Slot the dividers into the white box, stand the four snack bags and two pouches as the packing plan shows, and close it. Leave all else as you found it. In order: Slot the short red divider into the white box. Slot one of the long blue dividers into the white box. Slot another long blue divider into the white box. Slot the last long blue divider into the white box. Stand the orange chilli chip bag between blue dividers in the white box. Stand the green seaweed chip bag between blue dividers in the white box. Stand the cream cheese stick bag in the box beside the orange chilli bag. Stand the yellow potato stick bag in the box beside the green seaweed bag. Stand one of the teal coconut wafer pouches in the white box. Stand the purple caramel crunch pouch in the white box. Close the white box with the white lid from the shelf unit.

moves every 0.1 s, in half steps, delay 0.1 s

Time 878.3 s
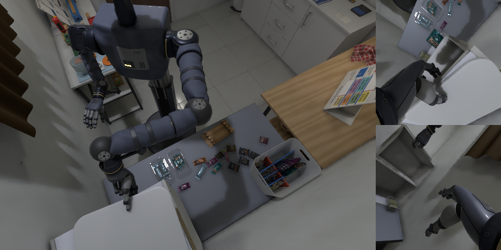C565 R372733361493562422504422438096t515488623i521606624m504606625r487607622l472604602e339692479 L448672259521537409508407464054t514489624i524420625m506420625r491459566l478461559e505641327

L498508508t505482498
L494508514t505481498
L490508520
L488508524
L484508524t503480497
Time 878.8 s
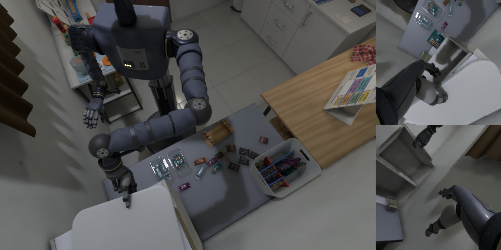C565 R372733361493562422505422438096t515488623i521606624m504606625r487607622l472604602e339692479 L446672261521537409508407464054t516489624i524420625m506420625r491459566l478461559e505641327

L484508524e496498500
L482508524t501480497e494494500
L484510522t501480497
L486510518t500480497
L490510512
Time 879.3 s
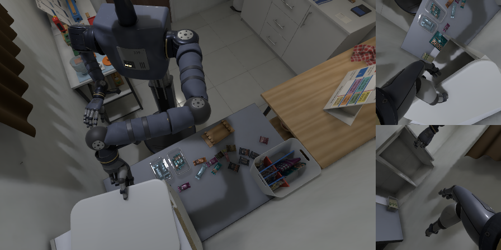C565 R372733361493562422505422438096t515488623i521606624m504606625r487607622l472604602e339692479 L443672267521537409509407464052t517487624i524420625m506420625r491459566l478461559e503640327

hold
Lt499482497
Lt499485498
Lt499490499
Lt500495500
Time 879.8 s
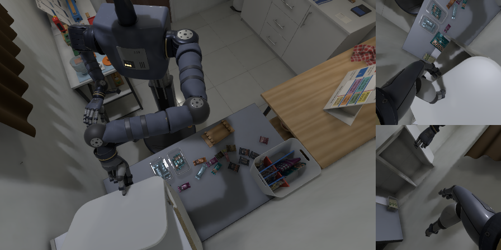C565 R372733361493562422504422438096t515488623i521606624m504606625r487607622l472604602e339692479 L441672269521537409508407464040t516475623i524420625m506420625r491459566l478461559e503640327

Lt500498500
L506508492t500501500
Lt500502500
L504508492t500503501
Lt501502501
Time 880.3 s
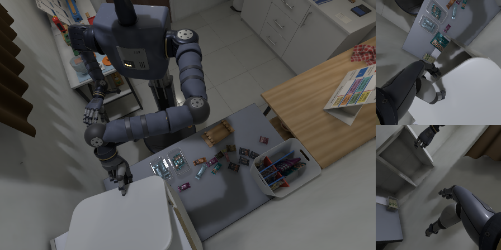C565 R372733361493562422504422438096t515488623i521606624m504606625r487607622l472604602e339692479 L442672269521537409508407464045t515480624i524420625m506420625r491459566l478461559e503640327

Lt501502501
Lt501501500
hold
hold
Lt500493500
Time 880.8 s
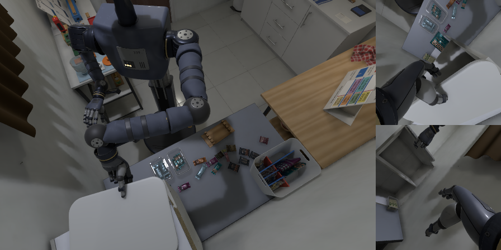C565 R372733361493562422505422438096t515488623i521606624m504606625r487607622l472604602e339692479 L442673268521537409508407464055t515490624i524420625m506420625r491459566l478461559e503640327

L500506498t500492500
Lt500494500i500501500m500501500
L502506496498502500500t500493500i500502500m500502500r500500499l501500500
L502504496494504500500t501485499i499506500m500506499r500500497l501500498
L504500496492506498500t501476497i499510499m500510498
L504498496488506498500t503465492i499515497m499515496r499500497l501500497
L504500496486508498500t502472494i499509498m499509497r499500497
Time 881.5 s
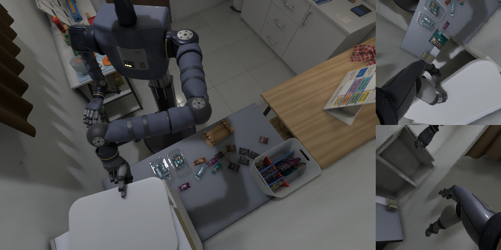C565 R372733361493562422505422438096t515488623i521606624m504606625r487607622l472604602e339692479 L442672268519533407507406468045t515486624i523426625m506426625r491459564l479461558e505640327

L504504498486508496500t503474493i499506498m500505498r500500497l501500498
L504502498486508496500t502482495i500504499m500503500r500500497l500500498
L506500496486508498500t502492499i500505500m500508499r500500497l500500498
L508500494486508498500t501497500i501503501m500505500l500500498
L508500492486508498500t501503502i501499502m500501502r500499498l500499499
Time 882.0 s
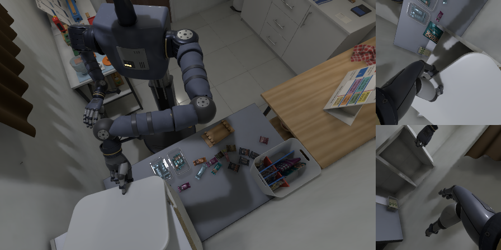C565 R371733361493562422504422438096t515488623i521606624m504606625r487607622l472604602e339692479 L442669267511517402503402483011t515464621i522439623m506438622r490460560l479461554e510641328

L508500492486508498500t501506502i501496501m500496502r500499500l500499500
L508500492486508498500r500499502l500499502
L506500494488506498500t501499500i500499500m500499500
L502498496492504498500t501493499i500504500m500504500
L498498500496502500500t501492499
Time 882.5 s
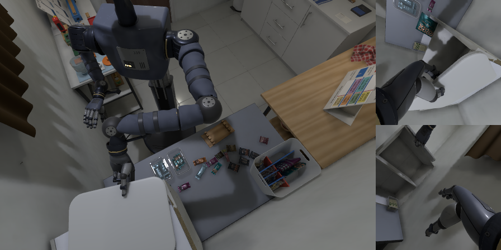C565 R372733361493562422505422438096t515488623i521606624m504606625r487607622l472604602e339692479 L443668266505506400501400494020t515471623i523436624m506435624r490459561l478460555e513641329

Lt501492498i500504499m500504499
Lt500491498i499504499m500504499
Lt500491497i499504499m500504499r500500499l500500499
Lt500490497m500504499
Lt501488497i500504500m500504499
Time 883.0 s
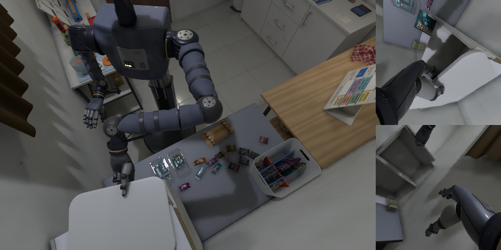C565 R372733361493562422505422438096t515488623i521606624m504606625r487607622l472604602e339692479 L443668266505504400501400496008t516466623i523443623m506443623r490459561l478460555e514641329

L500504500t501488496m500503499
Lt501486496i500504499m500503499
Lt501485495i499504499m500504499
Lt501484495i499505499m500505499r500500499
Lt502483494i499505498m500506498
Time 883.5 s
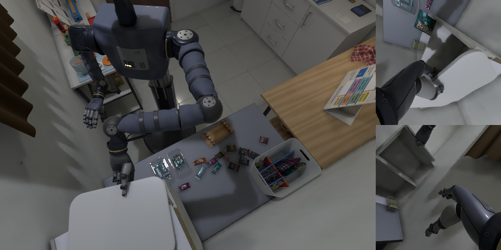C565 R372733361493562422505422438096t515488623i521606624m504606625r487607622l472604602e339692479 L443667266504504400501400496003t516464623i523446623m506446623r490459560l478460554e514641329

Lt502481493i499506498m499507498l501500499
Lt502479492i499507497m499507497
Lt502477491r500499499
L500504500500500500500t502476490i499507497m500507496
L498500502496502500500t503475489i499508497m500508496
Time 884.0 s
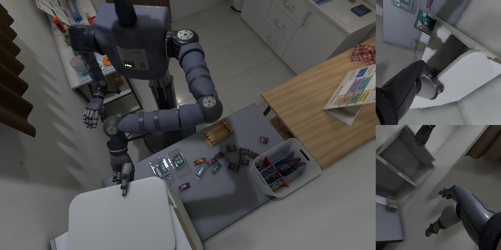C565 R372733361493562422505422438096t515488623i521606624m504606625r487607622l472604602e339692479 L443667266504504400501400497002t516464623i522447623m505447623r490458559l479460553e514641329

L498496504490504500500t503474489r499500499l500499499
L496488508486506498500i498509496m499509495
L498478512484506498500t503473488i498512495m499512494
L500466522484504500500
L503456530486504500500t503471486i498513494m500513493r500499499l500500499
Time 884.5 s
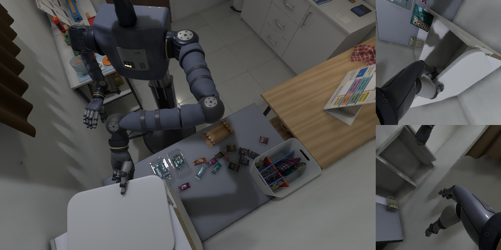C565 R372733360493562422505422438096t515488623i521606624m504606625r487607622l472604602e339692479 L443664268500493400500400507001t516463623i524447624m505447623r490458558l478459552e516640330

L505446536486504500500t503469485
L507446536488504500500t503467484r500499499
L505460526492502500500
L502476514494500500500t503466483m496514493r500500499
L500490506
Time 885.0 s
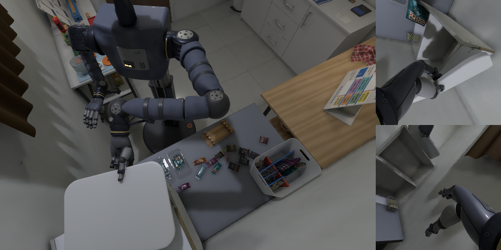C565 R372733361493562422505422438096t515488623i521606624m504606625r487607622l472604602e339692479 L444652276497484401500401516001t517464624i525448623m509447623r490457557l478459552e519635331

hold
hold
hold
B500500502
B500500508
